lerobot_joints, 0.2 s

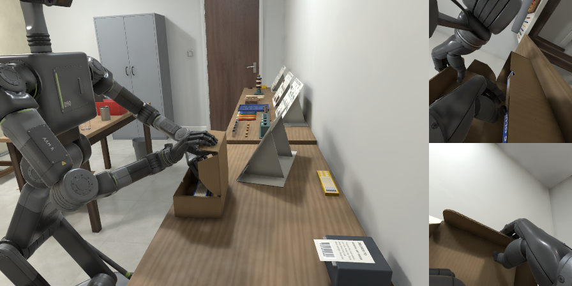R joints 32 10 -73 85 -82 -76 111, 525 12 216, 98 1 -21, 21 -17 96, 25, tips 15 29 124, 21 68 126, 4 70 126, -13 72 123, -27 73 109. L joints 32 40 -58 91 101 -20 -88, 481 68 62, 54 -33 -78, -7 90 -43, 8, tips 13 -35 123, 21 -59 125, 4 -59 125, -13 -60 122, -27 -61 109. Torso joints 379. Base. Camera 657 -913 535, -13 94 -31, 99 12 -4
{"right_j1.pos": 32.4, "right_j2.pos": 10.2, "right_j3.pos": -73.0, "right_j4.pos": 85.0, "right_j5.pos": -82.3, "right_j6.pos": -76.1, "right_j7.pos": 110.9, "right_grip.pos": 26, "right_thumb_x.pos": 14.8, "right_thumb_y.pos": 29.2, "right_thumb_z.pos": 124.1, "right_index_x.pos": 21.4, "right_index_y.pos": 68.1, "right_index_z.pos": 125.7, "right_middle_x.pos": 4.3, "right_middle_y.pos": 70.2, "right_middle_z.pos": 125.7, "right_ring_x.pos": -12.9, "right_ring_y.pos": 72.5, "right_ring_z.pos": 122.6, "right_little_x.pos": -27.1, "right_little_y.pos": 73.5, "right_little_z.pos": 109.3, "left_j1.pos": 31.5, "left_j2.pos": 39.7, "left_j3.pos": -58.2, "left_j4.pos": 91.3, "left_j5.pos": 100.9, "left_j6.pos": -19.9, "left_j7.pos": -87.5, "left_grip.pos": 9, "left_thumb_x.pos": 13.0, "left_thumb_y.pos": -35.4, "left_thumb_z.pos": 123.4, "left_index_x.pos": 20.9, "left_index_y.pos": -58.7, "left_index_z.pos": 125.1, "left_middle_x.pos": 3.8, "left_middle_y.pos": -58.7, "left_middle_z.pos": 125.2, "left_ring_x.pos": -12.7, "left_ring_y.pos": -59.8, "left_ring_z.pos": 121.9, "left_little_x.pos": -27.2, "left_little_y.pos": -61.4, "left_little_z.pos": 109.2, "t1.pos": 378.6, "forward.pos": 0.0, "left.pos": 0.0, "turn_left.pos": 0.0}

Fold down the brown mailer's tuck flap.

{"right_j1.pos": 31.8, "right_j2.pos": 9.7, "right_j3.pos": -72.7, "right_j4.pos": 81.5, "right_j5.pos": -80.5, "right_j6.pos": -74.4, "right_j7.pos": 113.6, "right_grip.pos": 29, "right_thumb_x.pos": 14.5, "right_thumb_y.pos": 26.7, "right_thumb_z.pos": 124.6, "right_index_x.pos": 21.2, "right_index_y.pos": 69.3, "right_index_z.pos": 125.7, "right_middle_x.pos": 4.3, "right_middle_y.pos": 68.2, "right_middle_z.pos": 125.9, "right_ring_x.pos": -12.7, "right_ring_y.pos": 68.2, "right_ring_z.pos": 121.8, "right_little_x.pos": -27.1, "right_little_y.pos": 65.5, "right_little_z.pos": 109.3, "left_j1.pos": 31.0, "left_j2.pos": 39.4, "left_j3.pos": -58.0, "left_j4.pos": 90.3, "left_j5.pos": 101.5, "left_j6.pos": -20.4, "left_j7.pos": -88.4, "left_grip.pos": 28, "left_thumb_x.pos": 21.4, "left_thumb_y.pos": -16.4, "left_thumb_z.pos": 127.1, "left_index_x.pos": 20.9, "left_index_y.pos": -58.8, "left_index_z.pos": 125.1, "left_middle_x.pos": 3.8, "left_middle_y.pos": -58.5, "left_middle_z.pos": 125.5, "left_ring_x.pos": -12.7, "left_ring_y.pos": -59.8, "left_ring_z.pos": 121.9, "left_little_x.pos": -27.2, "left_little_y.pos": -61.3, "left_little_z.pos": 109.2, "t1.pos": 378.0, "forward.pos": 0.0, "left.pos": 0.0, "turn_left.pos": 0.0}
